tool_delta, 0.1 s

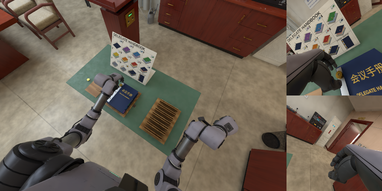R 440 584 82, 37 91 17, 83 -41 37, 15, tips 15 31 125, 22 61 125, 5 62 125, -12 62 121, -31 63 110. L -190 709 400, 0 100 0, -42 0 -91, 38, tips 15 -20 124, 23 -73 126, 5 -73 125, -11 -40 66, -27 -38 59. Base. Camera 807, 0 92 39, 100 0 0

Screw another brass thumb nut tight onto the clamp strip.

R500500500t500500500i500500500m500501500r500499500l500500500 L485491497500500485501t500500500i500500500m500500500r500500499l500500500
